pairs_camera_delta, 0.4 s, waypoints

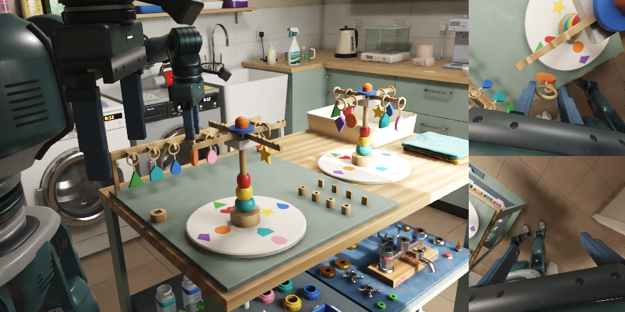R -117 -11 441, 5 94 34, -6 34 -94, 110. L -99 -57 1019, 5 94 34, -16 35 -92, 37. Base. Camera 1372, -5 -94 -34

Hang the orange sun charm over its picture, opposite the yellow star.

R: position x=+0 y=+1 z=+0 | L: position x=-19 y=+20 z=-109 rotation rx=-1.6 ry=-28.1 rz=-9.9 grip=-6 | base forward=+0 left=+0 turn_left=+0.0
